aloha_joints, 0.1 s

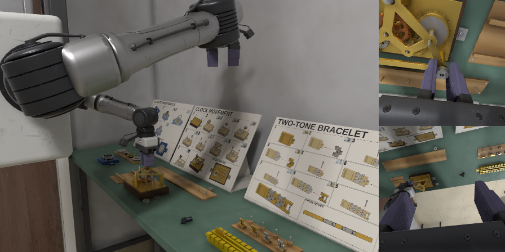R joints 108 1 -84 52 -79 105 -126, 607 22 452, 0 0 -100, 0 -100 0, 94. L joints 71 56 -93 117 72 -78 -117, 433 257 87, 0 0 -100, 0 100 0, 18. Torso joints 357. Base. Camera -39 -776 424, 53 83 -17, 84 -54 -2
[1.236, 0.973, -1.620, 2.034, 1.254, -1.369, -2.047, 0.19, 1.880, 0.021, -1.470, 0.914, -1.384, 1.841, -2.207, 1.00, 0.357, 0.000, 0.000, 0.000]

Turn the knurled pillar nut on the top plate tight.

[1.262, 0.971, -1.653, 2.034, 1.260, -1.354, -2.571, 0.35, 1.880, 0.021, -1.470, 0.914, -1.384, 1.841, -2.207, 1.00, 0.357, 0.000, 0.000, 0.000]
